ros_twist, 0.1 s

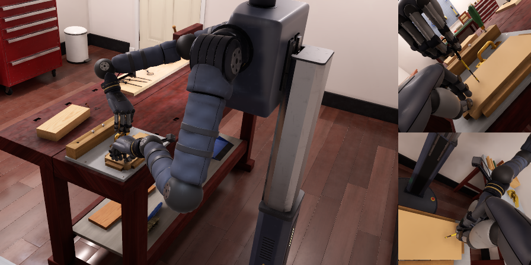R 467 45 120, -5 7 -100, -93 35 7, 0, tips 15 40 125, 21 51 126, 4 54 126, -13 50 122, -28 53 110. L 433 100 37, 36 -13 -92, -87 32 -38, 1, tips 15 -39 124, 21 -55 126, 4 -55 125, -12 -56 122, -28 -58 109. Base. Camera -295 1071 848, 36 -79 -50, -89 -46 7

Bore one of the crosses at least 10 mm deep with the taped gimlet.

right_twist: {linear: {x: -0.002, y: -0.001, z: -0.019}, angular: {x: -0.02, y: -0.04, z: -0.24}}
right_gripper: {position: 0.000}
right_thumb: {thumb_x: 0.005, thumb_y: 0.053, thumb_z: -0.027}
right_index: {index_x: -0.002, index_y: -0.027, index_z: -0.014}
right_middle: {middle_x: 0.000, middle_y: -0.019, middle_z: -0.013}
right_ring: {ring_x: 0.000, ring_y: 0.000, ring_z: 0.000}
right_little: {little_x: 0.000, little_y: 0.000, little_z: 0.000}
left_twist: {linear: {x: 0.000, y: 0.000, z: 0.000}, angular: {x: 0.00, y: 0.00, z: 0.00}}
left_gripper: {position: 0.019}
left_thumb: {thumb_x: 0.000, thumb_y: 0.000, thumb_z: 0.000}
left_index: {index_x: 0.000, index_y: 0.000, index_z: 0.000}
left_middle: {middle_x: 0.000, middle_y: 0.000, middle_z: 0.000}
left_ring: {ring_x: 0.000, ring_y: 0.000, ring_z: 0.000}
left_little: {little_x: 0.000, little_y: 0.000, little_z: 0.000}
cmd_vel: {linear: {x: 0.000, y: 0.000}, angular: {z: 0.00}}
